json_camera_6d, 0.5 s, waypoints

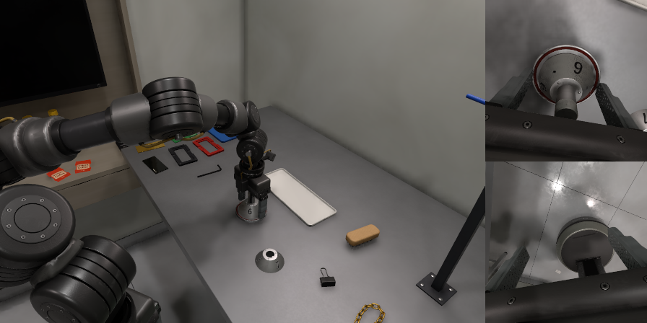R -155 295 438, 0 83 56, -40 52 -76, 110. L 26 129 948, 0 83 56, 58 46 -67, 88. Camera 674, 0 -83 -56
{"right": {"position": [-0.155, 0.295, 0.438], "rotation": [0.917, 0.222, -0.330, -0.398, 0.518, -0.757], "gripper": 0.110}, "left": {"position": [0.026, 0.129, 0.948], "rotation": [0.813, -0.331, 0.480, 0.582, 0.455, -0.673], "gripper": 0.088}}

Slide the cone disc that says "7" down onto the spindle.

{"right": {"position": [-0.156, 0.295, 0.438], "rotation": [0.917, 0.222, -0.331, -0.398, 0.518, -0.757], "gripper": 0.110}, "left": {"position": [0.027, 0.094, 0.921], "rotation": [0.813, -0.331, 0.478, 0.582, 0.455, -0.674], "gripper": 0.088}}
